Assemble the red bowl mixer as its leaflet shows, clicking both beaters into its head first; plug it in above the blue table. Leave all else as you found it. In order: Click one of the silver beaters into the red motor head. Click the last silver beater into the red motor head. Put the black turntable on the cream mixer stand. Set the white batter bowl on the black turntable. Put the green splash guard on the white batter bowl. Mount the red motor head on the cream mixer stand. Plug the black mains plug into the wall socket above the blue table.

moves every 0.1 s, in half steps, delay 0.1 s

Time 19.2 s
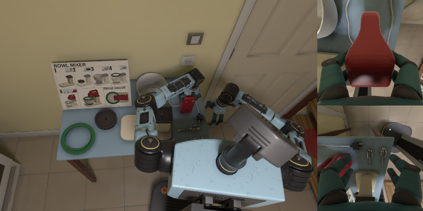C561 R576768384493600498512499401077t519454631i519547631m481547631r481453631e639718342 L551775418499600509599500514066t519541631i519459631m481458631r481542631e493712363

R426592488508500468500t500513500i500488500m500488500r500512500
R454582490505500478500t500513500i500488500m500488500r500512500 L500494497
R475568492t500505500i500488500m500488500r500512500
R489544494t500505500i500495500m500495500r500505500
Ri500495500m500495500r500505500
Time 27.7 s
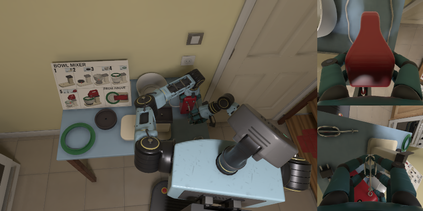C561 R554770380439579491423438484005t519490630i519511630m481510629r481491629e635736325 L552775418499600509599500514066t519541631i519458631m481458631r481542631e493712363

R498498512
R497498513
R497498516
R496498517
R497498519
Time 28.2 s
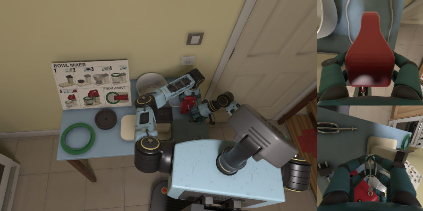C561 R553770382439578491423438484005t519490630i519511630m481510629r481491629e633735327 L551775418499600510599500514066t519541631i519459631m481458631r481542631e494712363

R498498522t500520489i500470481r500528482
R496498523
R500498497500500500500 L500494497500500500500
R502498494
hold
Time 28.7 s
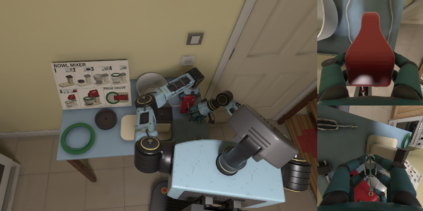C561 R553770384439578491423438483005t518490630i519511630m481510629r481491629e633735328 L551774419499600509599499513066t519541631i519458631m481458631r481541631e494711364

hold
hold
hold
R505498488501502498500
R508500478
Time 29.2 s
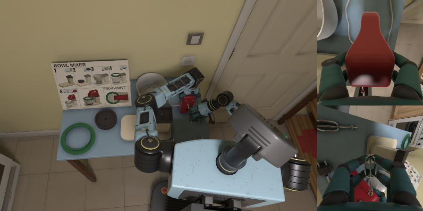C561 R553770383439578490423438483005t518490630i519511630m481510629r481491629e633735327 L551774419499600509599500513066t519540631i519458631m481458631r481542631e494711364

R507500470
R507500467
R505498475
hold
hold
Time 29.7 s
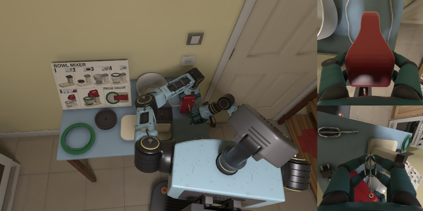C561 R554770378439579492423439484005t518490630i519511630m481510629r481491629e636736324 L551774419499600509599500513066t519540631i519458631m481458631r481542631e494711364

hold
hold
R498498499499500502500
R497498503497500500500
R495498506496500499500
R494498511496500499500
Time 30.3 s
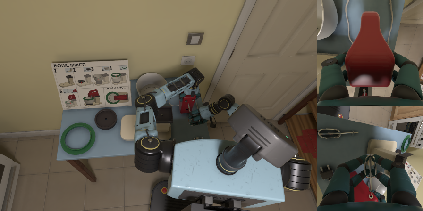C561 R554770379439579491423438484005t518490630i519511630m481510629r481491629e636736324 L551774419499600509599500513066t519540631i519458631m481458631r481542631e494711364

R494498511
R495498512
R497498513
R498498512
R498498512
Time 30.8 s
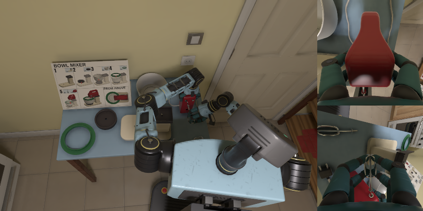C561 R553770381439579489423438486005t518490630i519511630m481510629r481491629e633735327 L551774419499600509599500513066t519540631i519458631m481458631r481542631e494711364

R498498512
R497498513
R497496513
R497496516
R496498517
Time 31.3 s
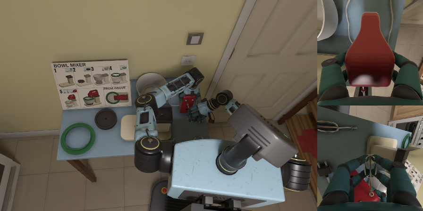C561 R553770384439579489423438485005t518490630i519511630m481510629r481492629e632735329 L551774420499600509599500513066t519541631i519458631m481458631r481542631e494711364

R496498520
R498498522
R498498524
R501498496 L501494496500500500500
hold
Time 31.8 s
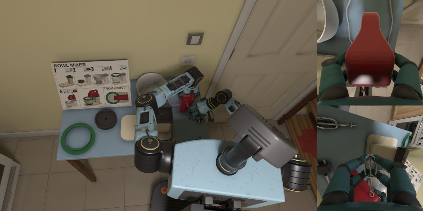C561 R552770385439578489423438484005t518490630i519511630m481510629r481492629e631734330 L550774421499600510599499513066t519541631i519458631m481458631r481541631e494711364

L501496493
hold
hold
hold
R506496484
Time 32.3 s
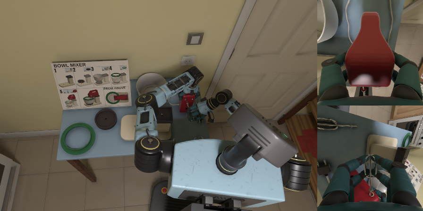C561 R552770385439579489423438485005t518490630i519511630m481510629r481492629e631734329 L550774421499600509599499512066t519540631i519458631m481458631r481541631e494711364

R509496471
R510496459
R510498456
R507498467
hold
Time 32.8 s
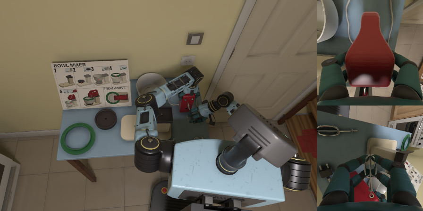C561 R554770380439579489423438485005t518490630i519511630m481510629r481492629e634736326 L550774421499600509599500513066t519540631i519458631m481458631r481541631e494711364

hold
hold
hold
hold
R500498497498498499500
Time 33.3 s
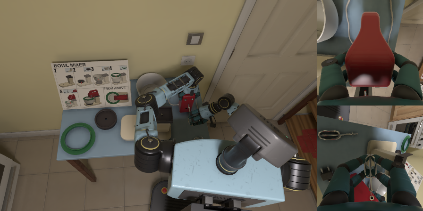C561 R554770378439579489423438486005t518490630i519511630m481510629r481492629e635736324 L550774421499600509599499513066t519540631i519458631m481458631r481541631e494711364

R497498500
R495496506496498499500
R495496509496498499500
R495496512496500499500
R497496510
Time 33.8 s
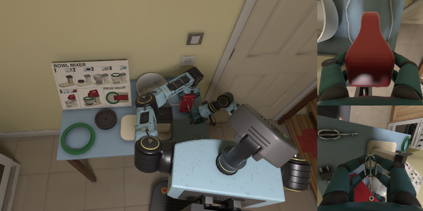C561 R554769379440579487423438486005t518490630i519511630m481510629r481492629e634736326 L550774421499600509599499513066t519540631i519458631m481458631r481541631e494711364

R495496512498500499500
R495496512
R497498513
R498498512
R498500512
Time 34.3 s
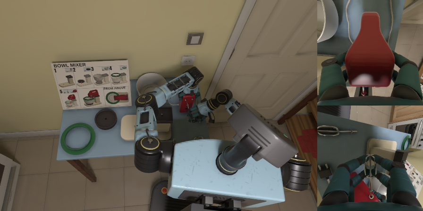C561 R553769382440579485422439487005t518490630i519511630m481510629r481492629e632734329 L550774421499600509599499513066t519540631i519458631m481458631r481541631e494711364

R497498513
R497498513
R497498513
R498498512
R499498514
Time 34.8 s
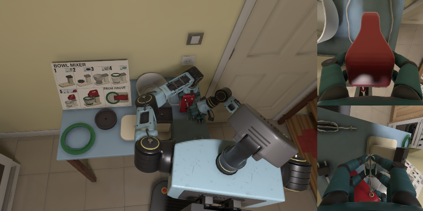C561 R552769385440579485422439487005t518490630i519511630m481510629r481492629e630733331 L550774421499600509599499513066t519541631i519458631m481458631r481541631e494711364

R497498516
R497498519
R498498522
R498498524
R501498496500500500500 L500494497500500500500
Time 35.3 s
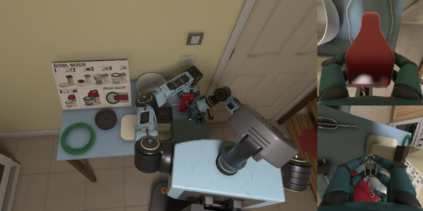C561 R552769387440579485422439486005t518490630i519511630m481510629r481492628e629733332 L550774422499600510599499512066t519541631i519458631m481458631r481541631e495711364

R502498494500502500500
hold
L499494494
hold
hold
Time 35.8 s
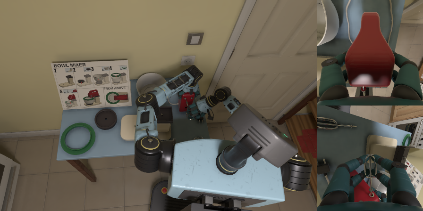C561 R552769386440579486422438486005t518490630i519511630m481510629r481492629e629733332 L550774422500600509599499512066t519541631i519458631m481458631r481541631e495711364

R501498493498502499500
R500496490496504499500
R499496489496506499500
R495494491496506499500
R492494491496506499500
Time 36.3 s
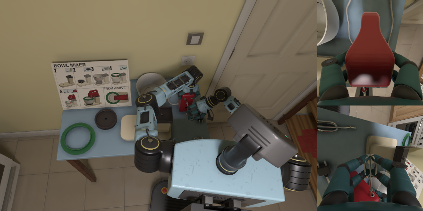C561 R552769385440579485422439489005t518490630i519511630m481510629r481492629e630733331 L550774422499600509599500512066t519540631i519458631m481458631r481541631e495711364

R492494491493506499500
R492494491493506499500
R494494492
R497494495496504499500
R498496496
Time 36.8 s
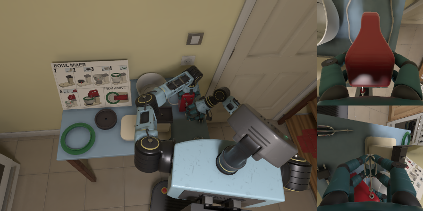C561 R550768384440579484421439494005t518490630i519511630m481510629r481492629e629733331 L550774422499600509599499512066t519540631i519458631m481458631r481541631e495711364

hold
R500498497500500500500
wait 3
R499500502
R496500505502498501500
R495500509
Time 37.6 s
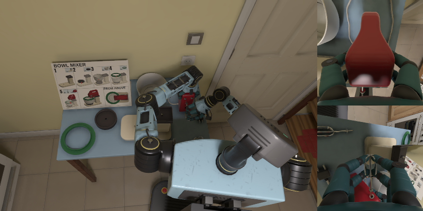C561 R550768385440578484421439495005t518490630i519511630m481510629r481492629e628733332 L550774422499600509599499512066t519540631i519458631m481458631r481541631e495711364

R495500509
R497498510
R497498510
R498498512
R498498512
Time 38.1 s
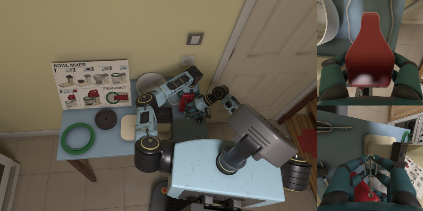C561 R549768387440578484421438494005t518490630i519511630m481510629r481492629e627732333 L550774422499600509599499512066t519540631i519458631m481458631r481541631e495711364

R500498513
R499500514
R499500514
R499500514
R499498514
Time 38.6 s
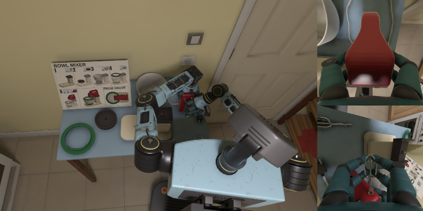C561 R549768390440578483421438494005t518490630i519511630m481510629r481492629e625731335 L550774422499600509599499512066t519541631i519458631m481458631r481541631e495711364

R499498517
R499498517503502500500
R499498520
R499498517
R500498513
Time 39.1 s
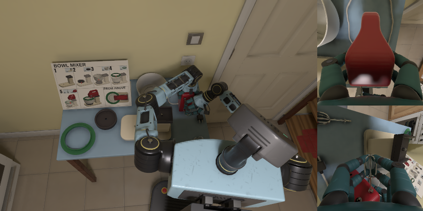C561 R548769393440578484421438494005t518490630i519511630m481510629r481492629e623730337 L549774423500600509599499512066t519541631i519458631m481458631r481541631e495710364

hold
R501498508
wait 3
R503498500
R502498494
R505498488
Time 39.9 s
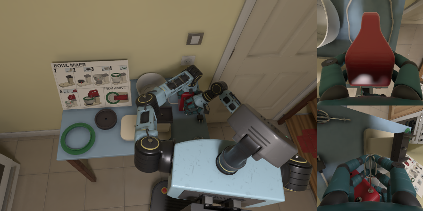C561 R548769393440578484421439494005t518490630i519511630m481510629r481492629e623730337 L549774423500600509599499511066t519541631i519458631m481458631r481541631e495710364

R504496485
R503496487
hold
R501498493
R499498494500500500500
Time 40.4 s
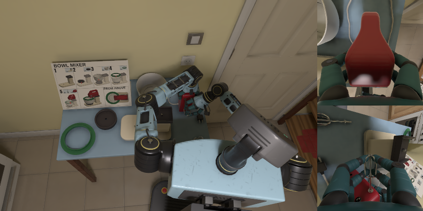C561 R549768391440578485421439494005t518490630i519511630m481509629r481492629e624730336 L550774422499600509599500512066t519540631i519458631m481458631r481541631e495711364

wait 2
Rt500516492i500476487m500478488r500521488
Rt500505498i500492497m500492497r500508497
Rt500499500i500501500m500501500r500499500
R501498496t500497500i500503500m500503500r500497500
Rt500495500i500505500m500505500r500495500
Rt500487500i500513500m500515501r500485501
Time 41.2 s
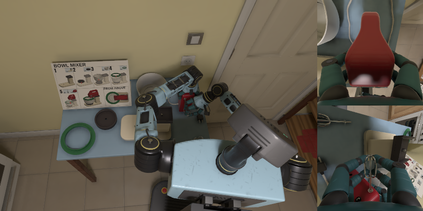C561 R548768391440578485421439494010t518487630i519513630m481511628r481490628e624731336 L550774422499600509599499512066t519540631i519458631m481458631r481541631e494711364

Rt500485500i500514500m500518502r500481502
Rt500490501i500509501m500513502r500481503
Rt500497501m500505502r500492502
Rm500500501r500499501
Rr500503500
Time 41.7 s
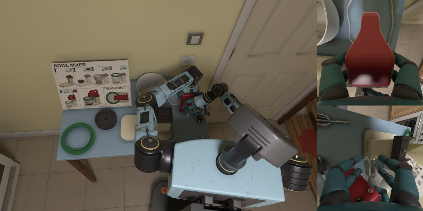C561 R549768391440578484421439494036t518474631i519526631m481527631r481472631e624731336 L550774422499600509599499512066t519540631i519458631m481458631r481541631e495711364

hold
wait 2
R520476498500498500500
R537460499501494498500
R553460487507484495500
R557476469511470493500
